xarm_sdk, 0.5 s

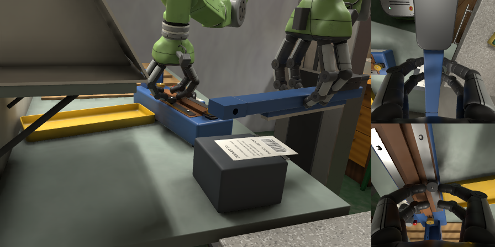R 553 64 75, -3 -17 -99, 98 -18 0, 19, tips 19 -19 130, 18 16 131, -18 16 130, -18 -15 130. L 483 396 160, 0 0 -100, 1 100 0, 29, tips 19 22 146, 18 -22 145, -18 -22 146, -18 22 146. Base. Camera 926 731 292, -50 -79 -35, -85 52 5
right.set_servo_cartesian([552.5, 64.2, 74.5, 179.9, 9.9, 79.8])
right.set_gripper_position(129)
right.move_thumb(18.8, -18.7, 130.3)
right.move_index(18.4, 16.4, 130.6)
right.move_middle(-18.4, 15.6, 130.1)
right.move_ring(-18.4, -14.8, 130.2)
left.set_servo_cartesian([482.8, 395.7, 159.7, -179.9, 0.1, 179.6])
left.set_gripper_position(194)
left.move_thumb(18.6, 22.4, 145.9)
left.move_index(18.4, -22.4, 145.5)
left.move_middle(-18.4, -22.5, 145.6)
left.move_ring(-18.4, 22.4, 145.9)
base.move(0.0, 0.0, 0.0)

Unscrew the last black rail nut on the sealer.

right.set_servo_cartesian([563.3, 65.9, 74.4, 180.0, 9.9, 116.8])
right.set_gripper_position(16)
right.move_thumb(18.9, -13.7, 128.8)
right.move_index(18.4, 10.6, 127.8)
right.move_middle(-18.4, 11.2, 128.2)
right.move_ring(-18.4, -10.4, 128.3)
left.set_servo_cartesian([482.7, 395.6, 161.0, -179.9, 0.1, 179.6])
left.set_gripper_position(96)
left.move_thumb(18.7, -10.5, 129.9)
left.move_index(19.4, 24.4, 114.7)
left.move_middle(-17.4, 23.3, 115.7)
left.move_ring(-17.4, -22.6, 118.9)
base.move(0.1, 0.0, 0.0)
